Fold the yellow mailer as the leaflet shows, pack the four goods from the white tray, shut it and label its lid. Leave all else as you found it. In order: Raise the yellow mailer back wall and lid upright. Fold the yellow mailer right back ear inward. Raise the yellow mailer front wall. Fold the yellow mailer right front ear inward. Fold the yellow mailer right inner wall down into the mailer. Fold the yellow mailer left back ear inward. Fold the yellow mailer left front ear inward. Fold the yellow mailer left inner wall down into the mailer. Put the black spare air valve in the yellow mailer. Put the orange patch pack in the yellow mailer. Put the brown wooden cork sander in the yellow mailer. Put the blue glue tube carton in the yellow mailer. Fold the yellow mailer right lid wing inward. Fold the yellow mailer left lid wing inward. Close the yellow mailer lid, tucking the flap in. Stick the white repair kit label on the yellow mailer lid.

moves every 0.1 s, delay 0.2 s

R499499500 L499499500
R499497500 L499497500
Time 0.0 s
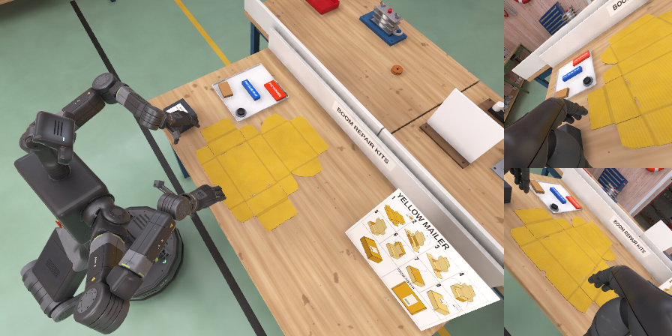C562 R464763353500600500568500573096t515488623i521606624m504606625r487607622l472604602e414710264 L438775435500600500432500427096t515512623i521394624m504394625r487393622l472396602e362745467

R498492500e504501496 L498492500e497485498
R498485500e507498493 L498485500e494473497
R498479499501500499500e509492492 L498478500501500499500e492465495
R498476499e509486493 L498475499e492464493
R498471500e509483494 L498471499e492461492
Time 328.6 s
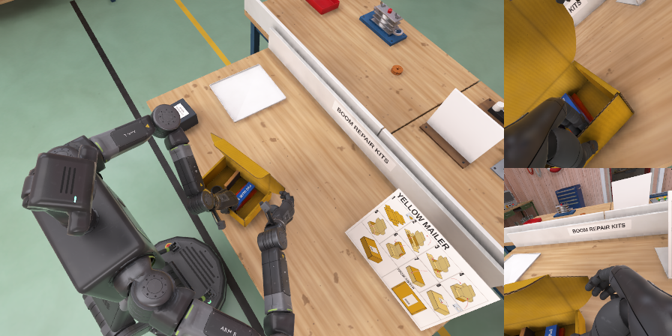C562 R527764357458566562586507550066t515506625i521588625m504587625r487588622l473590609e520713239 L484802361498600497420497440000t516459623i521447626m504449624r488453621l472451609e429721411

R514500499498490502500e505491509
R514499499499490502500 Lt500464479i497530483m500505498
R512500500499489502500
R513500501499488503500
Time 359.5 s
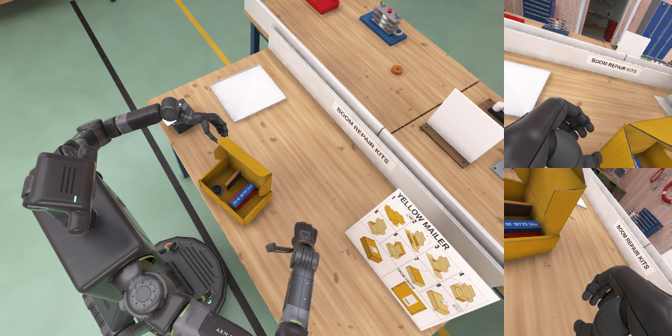C562 R547779326501600505523495597030t515524624i521569625m504569625r487570622l473572610e519701233 L474767426553561442431492428030t515476625i521431625m504431625r488431621l473428609e357752417

hold
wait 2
R498500501
R497500501
hold
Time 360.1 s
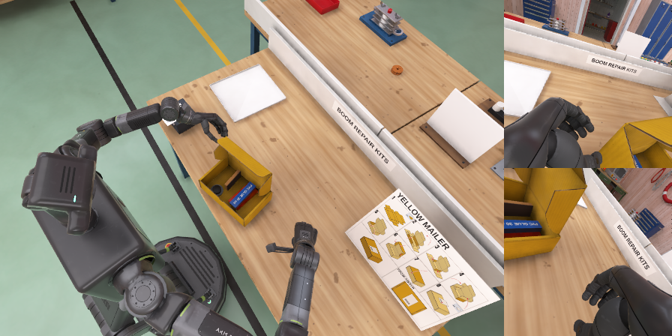C562 R547779326501600505523495597030t515524624i521569625m504569625r487570622l473572610e519701233 L474767426553561442431492428030t515476625i521431625m504431625r488431621l473428609e357752417

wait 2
B500500502
B499497511
B498493528
B497489546
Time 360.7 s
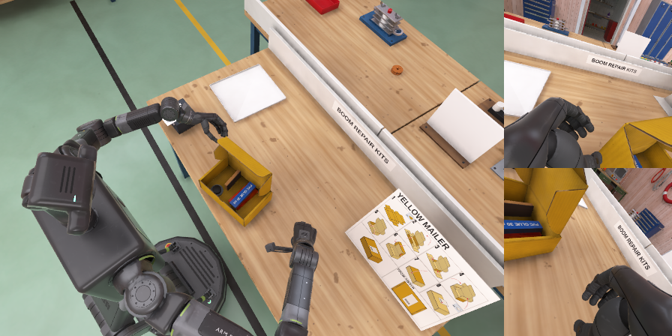C562 R546779327501600505522495597030t515524624i521569625m504569625r487570622l473572610e520701234 L474767426554561442431492428030t515476625i521431625m504431625r488431621l473428609e356752416

B497486559
B496484563
B496485561
B497487551
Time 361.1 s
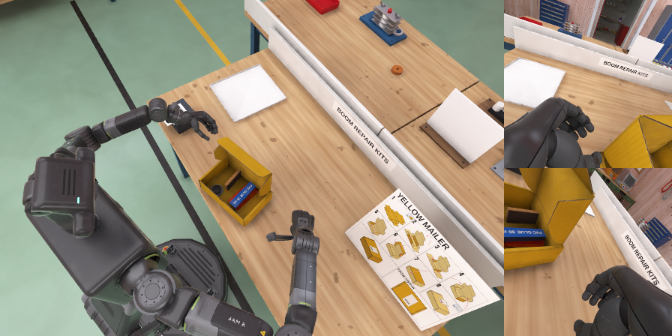C562 R545779342500600505509495599030t515524624i521569625m504569625r487570622l473572610e533701247 L459767430561561450442492419030t515476625i521431625m504431625r488431621l473428609e343752402

B498491535
B499496516
hold
hold
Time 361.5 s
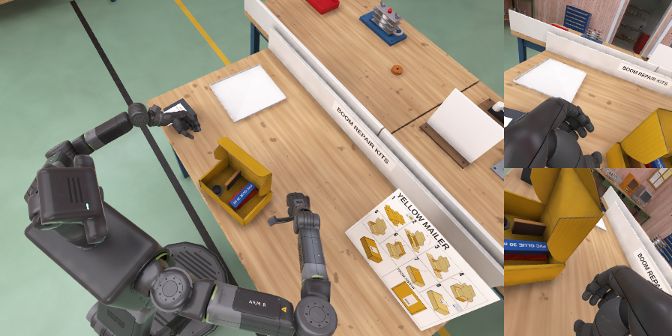C562 R542779355500600505495495600030t515524624i521569625m504569625r487570622l473572610e541701258 L446767431567561459453492412030t515476625i521431625m504431625r488431621l473428609e335752390

hold
hold
hold
R500507510501491502500e502510512 L520483499503506506500t500504500i500495500m500495500r500495500l500495500
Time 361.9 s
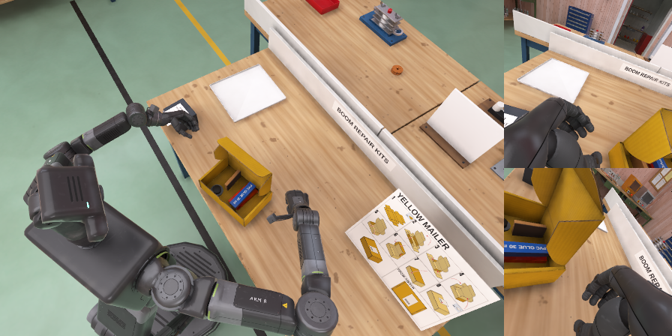C562 R542779355500600505495495600030t515524624i521569625m504569625r487570622l473572610e541701258 L446767431567561458453492412030t515476625i521431625m504431625r488431621l473428609e335752391

R499514521501481504500 L540467500506513513500t500510500i500490500m500489500r500489500l500489500
R500520529502476505500 L554457499509516516500t500514500i500486500m500485500r500486500l500486500
R501519530503476505500 L554462497509515517500
R499519529503476505500 L554464488509513516500
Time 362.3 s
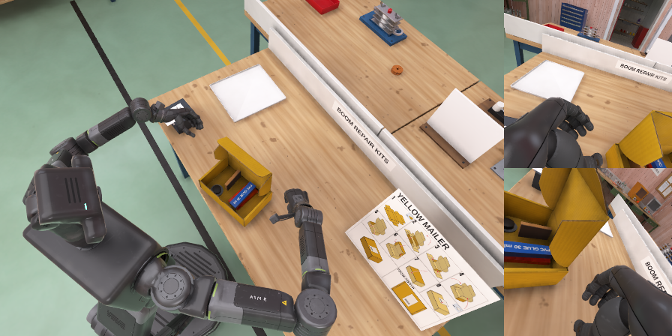C562 R542782360496600505480494598030t515524624i521569625m504569625r487570622l473572610e542706267 L455759431555570455445490417043t515482625i521424625m504424625r488423622l472421609e351747401

R497517528503475505500 L552466480510510516500
R496517527503476504500 L551472470512507515500r500499500
R493517529503478504500 L551477464513505514500
R484518531503484503500 L550484459513503514500
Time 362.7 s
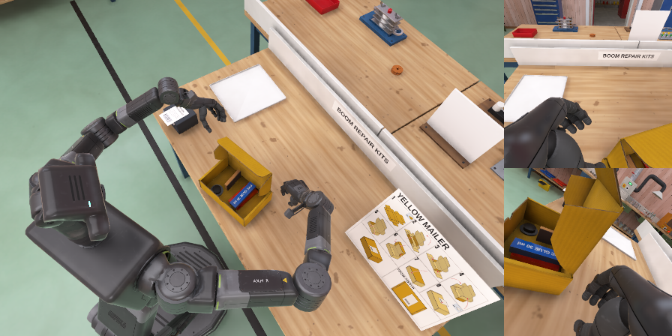C562 R541790372486599506450488586030t515524624i521569625m504569625r487570622l473572610e540718285 L476747427530585457434486426059t515490625i521416625m504416625r488416621l472413609e379734410

R473518533502489502500e483517546 L549488456514502514500
R462518535501494500500e484513538 L546494451515503514500
R457517534e485510532 L541498450514503514500
R469511522e489508519 L525499466510502509500
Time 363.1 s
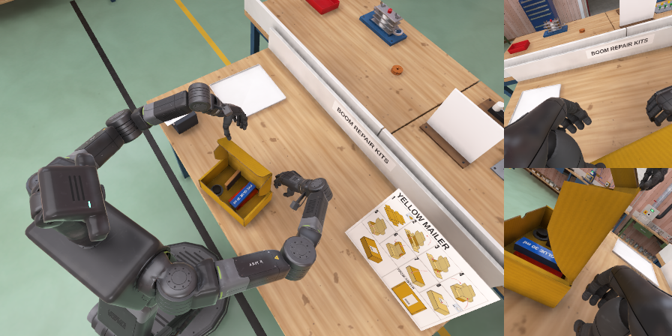C562 R534798384480598505434483573030t515524624i521569625m504569625r487570622l473572610e533726303 L496741411510596473434486427060t515491625i521416625m504415625r488415621l472413609e405722406

R486503509 L509498486
hold
hold
hold
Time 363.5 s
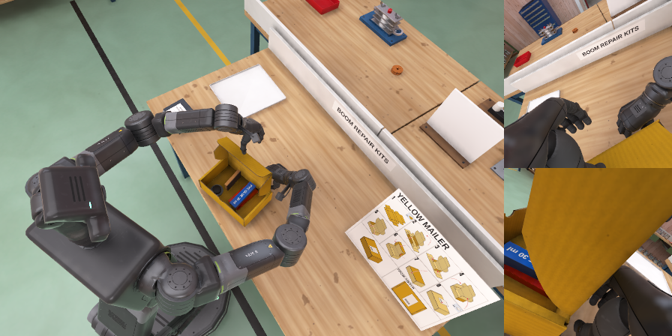C562 R524802392481598505433483572030t515524624i521569625m504569625r487570622l473572610e530728308 L505741401498599484434487426060t515491625i521416625m504415625r488415621l472413609e415718401

hold
hold
R500498499 L498499498
hold
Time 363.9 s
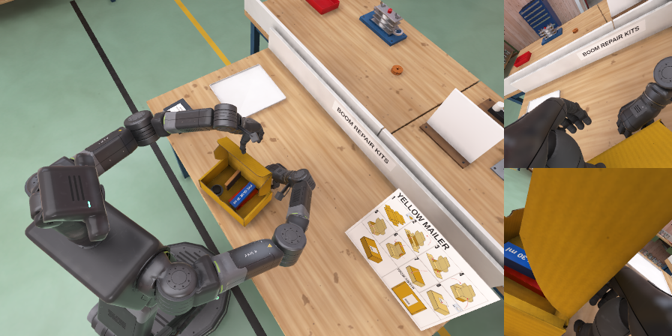C562 R524802392481598505433483572030t515524624i521569625m504569625r487570622l473572610e531728308 L505742401499599483433487427060t515491625i521416625m504415625r488415621l472413609e414718401

L497498499
hold
hold
hold
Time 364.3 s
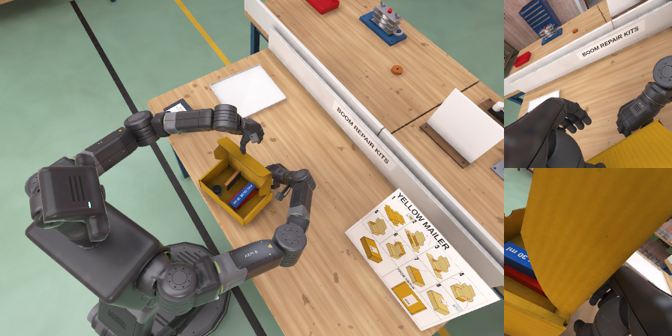C562 R524802392481598505433483572030t515524624i521569625m504569625r487570622l473572610e531728308 L504741400499599483433487427060t515491625i521416625m504415625r488415621l472413609e414718401

R495499501 L491504492
R491500502 L483510484
R488501502 L478514480
R488501502 L479514480
R489501502 L480515480e490512503
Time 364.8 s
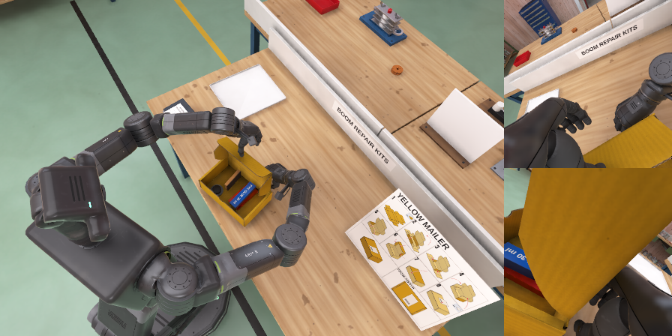C562 R523802392481598505433483572030t515524624i521569625m504569625r487570622l473572610e530728308 L502743398499599483434487427060t515491625i521416625m504415625r488415621l472413609e412720401

R489501502 L481516480
R490501502 L482516481
R490500502 L482517481e489509503
R490500502 L482519482t500501500e489503505
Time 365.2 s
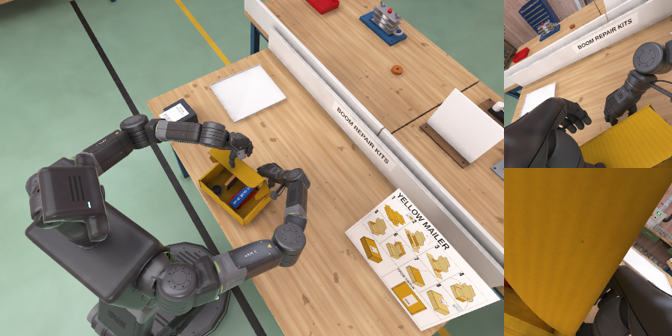C562 R519803393481598505433483572030t515524624i521569625m504569625r487570622l473572610e530729308 L494750389499599483434487426059t515490625i521416625m504415625r488415621l472413609e406728403

R491500502 L482521484e488505504
R493499501 L484523485
R495499500 L486526486m500501500
L488528488501500499500
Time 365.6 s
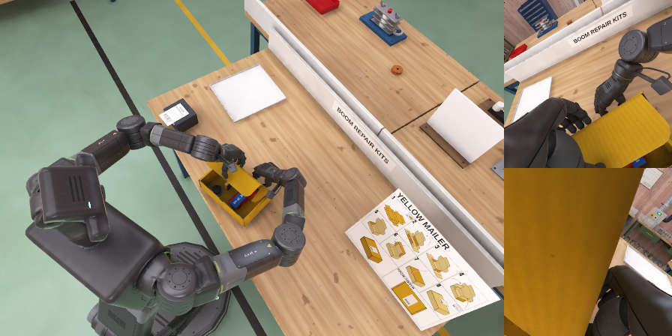C562 R515804394481598505433483572030t515524624i521569625m504569625r487570622l473572610e530729308 L487758382499599483434487426061t515491625i521416625m504415625r488415621l472413609e401730404

L491528491504500497500
L494525495508500493500r500502500l500501500
R498499500 L496519498511500490500t500493500i500503500r500505500l500505500e487519496
L498512500512500488500t501489500i500504500m500502500r500505500
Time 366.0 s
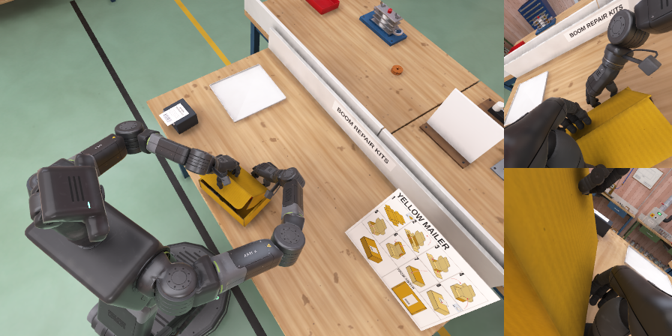C562 R515804394481598505433483572030t515524624i521569625m504569625r487570622l473572610e530729308 L484769377502599487433491426063t515494624i521416625m504415625r488415621l472413609e397737402

L498507500513500487500
L500504501512500488500t500491500r500501500l500501500
L501506503509500492500t500494500
L505509506501500499500r500501500
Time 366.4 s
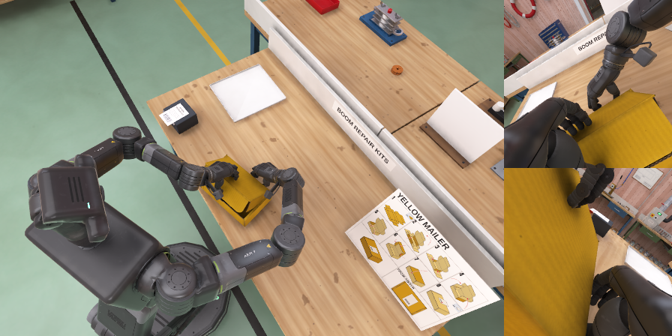C562 R514804394481598505433483572030t515524624i521569625m504569625r487570622l473572610e530729308 L483773377517598503433514427057t516490625i521419625m504416625r488419621l473418609e393743401

L507512509495500505500t500497500
Ri501501501 L506508508494499505500t500498500i500499500
L503503505t500498500i500498500m500499500
Lt500497500
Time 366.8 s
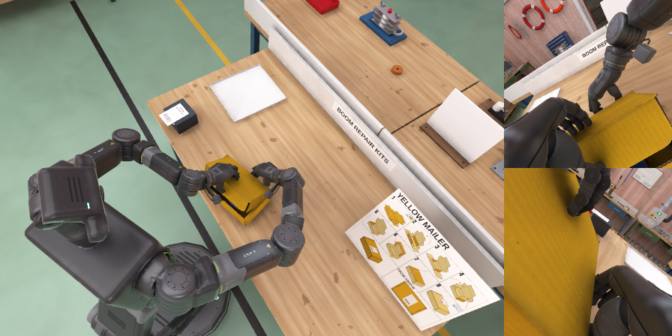C562 R515804394481598505433483572030t515524624i521569625m504569625r487570622l473572610e530729308 L485777379517599503433514427058t515491625i521419625m504417625r488420621l473419609e393744401

Lt500497500r500499500
Lt500497500i500499500r499500500
Lt500497500
hold
